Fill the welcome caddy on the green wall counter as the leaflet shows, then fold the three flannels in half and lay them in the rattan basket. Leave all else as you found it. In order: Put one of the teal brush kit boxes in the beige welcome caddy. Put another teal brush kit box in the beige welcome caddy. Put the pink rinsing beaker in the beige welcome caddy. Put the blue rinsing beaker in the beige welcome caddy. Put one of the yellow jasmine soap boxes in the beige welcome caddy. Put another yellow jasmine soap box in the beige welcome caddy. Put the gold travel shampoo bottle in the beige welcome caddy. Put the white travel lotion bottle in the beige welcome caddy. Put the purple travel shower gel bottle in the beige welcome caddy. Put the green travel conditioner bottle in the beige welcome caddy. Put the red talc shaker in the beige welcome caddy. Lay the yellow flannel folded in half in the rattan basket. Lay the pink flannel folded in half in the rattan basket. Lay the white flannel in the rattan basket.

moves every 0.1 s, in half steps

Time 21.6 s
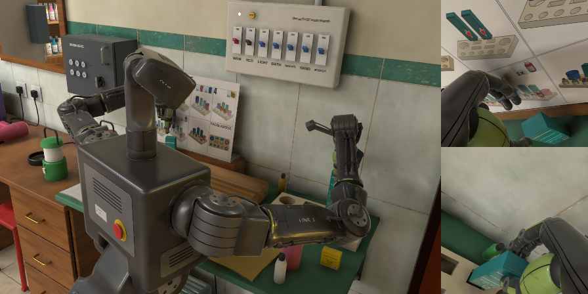C523 R595634513498600500558501582021t515529624i524563625m506564625r490543556l478541551e571620426 L452632601500600500487500401046t515484624i523423625m506422625r490460566l479461560e381602542

R500504500497502499500
R501508497
R501508497500500500500
R501506497
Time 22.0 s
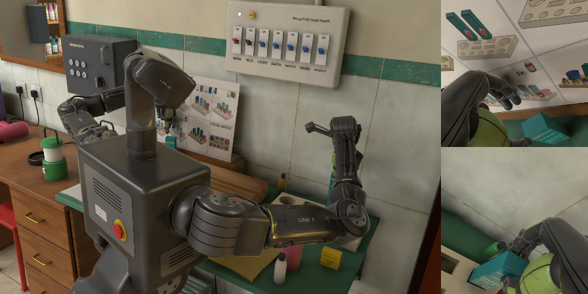C523 R595636513498600499558502582021t515529624i524563625m506564625r490543556l478541551e570621426 L452632601500600500487500401046t515484624i523423625m506422625r490460566l479461560e381602542

R499506496
R499508496
R501508497
R499510498
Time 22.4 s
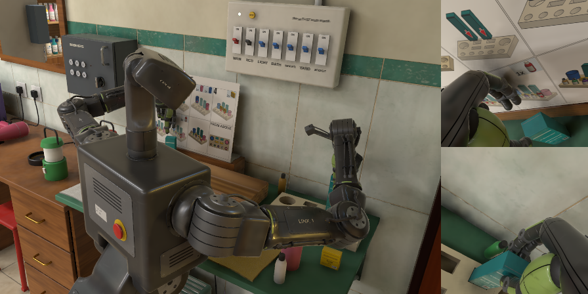C523 R595638513498600499558502582021t515529624i524563625m506564625r490543556l478541551e570622425 L452632601500600500487500401046t515484624i523423625m506422625r490460566l479461560e381602542

R498510497
R499510496
R501508497
R501508497
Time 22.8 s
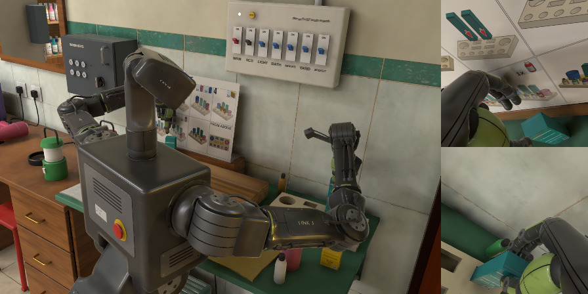C523 R595641513498600499558502582021t515529624i524563625m506564625r490543556l478541551e570624425 L452632601500600500487500401046t515484624i523423625m506422625r490460566l479461560e381602542

R499510498
R501510497
R499510496
R499508496
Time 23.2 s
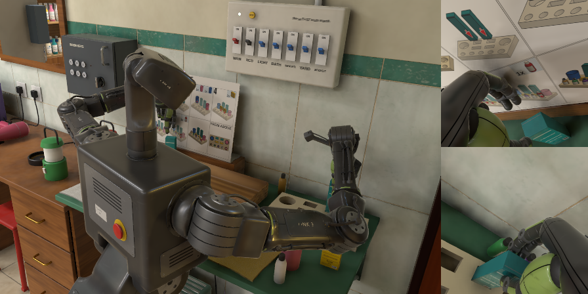C523 R595643513498600500558501582021t515529624i524563625m506564625r490543556l478541551e570625424 L452632601500600500487500401046t515484624i523423625m506422625r490460566l479461560e381602542

R499508496
R501498497
hold
hold
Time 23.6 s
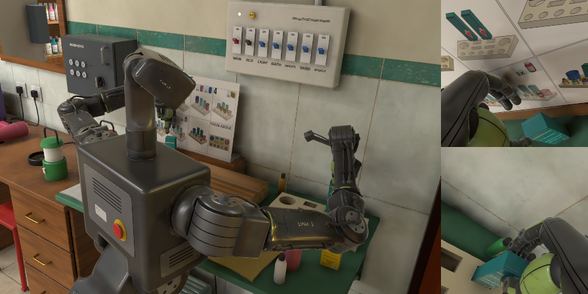C523 R596643513498600499558502582021t515529624i524563625m506565625r490543556l478541551e570625425 L452632601500600500487500401046t515484624i523423625m506422625r490460566l479461560e381602542

hold
R498498497
hold
Rt502513497i498492498m500495499
Rt500502500i500499500m500499500
Rt500498500i500502500m500502500
Rt500497500i500504500m500504500
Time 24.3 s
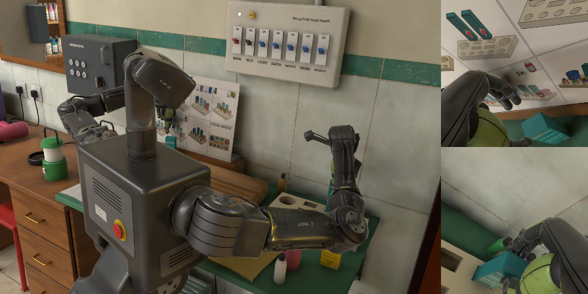C523 R595643513498600499558502582025t515526625i524565625m506566625r490543556l478541551e570625425 L452632601500600500487500401046t515484624i523423625m506422625r490460566l479461560e381602542

Rt500493500i500508500m500508500r500499501l500499501
Rt500491500i500511500m500510500r500500503l501497503
Rt500493500i500508500m500506500r500498506l500498505
Ri500503500r500499503
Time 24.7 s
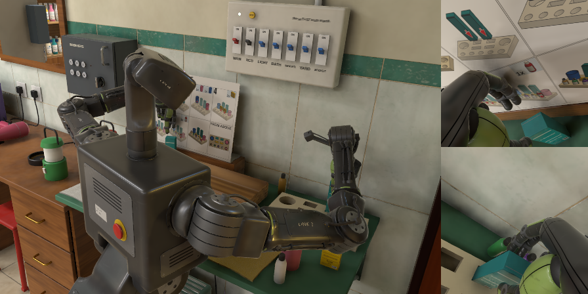C523 R595643513498600499558502582043t514518625i524576625m506575625r490542561l478539555e570625425 L452632601500600500487500401046t515484624i523423625m506422625r490460566l479461560e381602542

Rt501499500r500497504l500500502
Rr500498504l500501503
R501490497
R501474497
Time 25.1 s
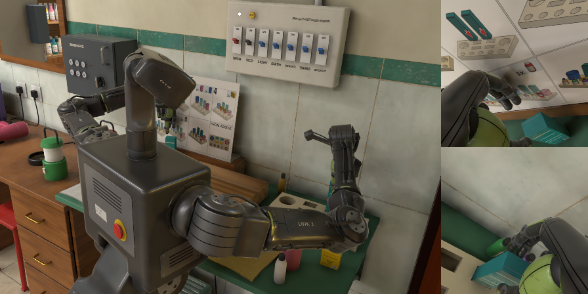C523 R595641513498600499558502582043t515517625i524575625m506575625r490539565l478540558e570625425 L452632601500600500487500401046t515484624i523423625m506422625r490460566l479461560e381602542

R497456495t500491500i499509500m500509500r500501501l501500501
R491444487t500480500i499520500m500520500r500501501l501499502
R485444474500496500500l500499501
R476460456500490500500t500489499
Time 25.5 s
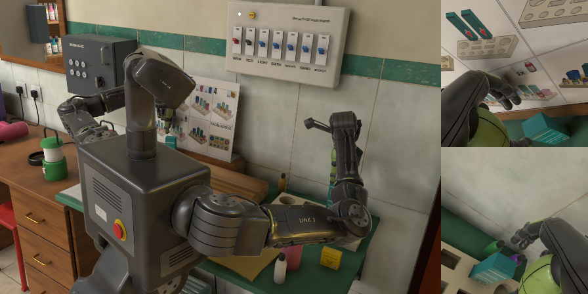C523 R593631510498600499556502583080t515499625i523594626m506594625r490540566l478539559e571620425 L452632601500600500487500401046t515484624i523423625m506422625r490460566l479461560e381602542

R466474441502486499500
R462484432501486497500l501500500
R456492431499484498500
R453500433500480500500
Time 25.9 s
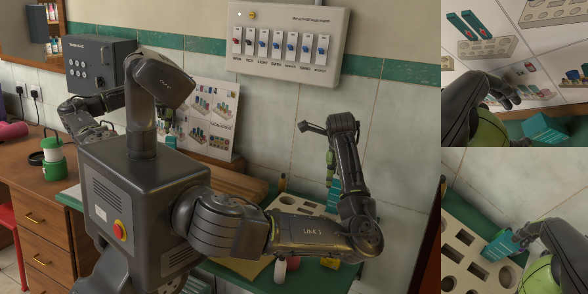C523 R584628496500600500546500589083t515498624i523595625m506595625r490540566l479539559e574623414 L452632601500600500487500401046t515484624i523423625m506422625r490460566l479461560e381602542

R451508434501478502500
R451514437499476503500
R449520438498474501500
R450522439498474501500
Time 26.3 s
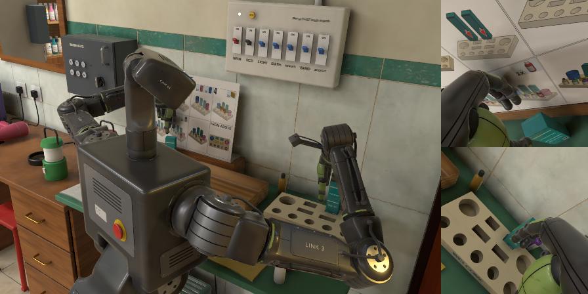C523 R573632483501600500529500596083t515498624i523595625m506595625r490540566l479539559e574628401 L452632601500600500487500401046t515484624i523423625m506422625r490460566l479461560e381602542

R448522439499472503500e496514436
R448522439499472503500
R449524438498474501500
R450524439500474500500
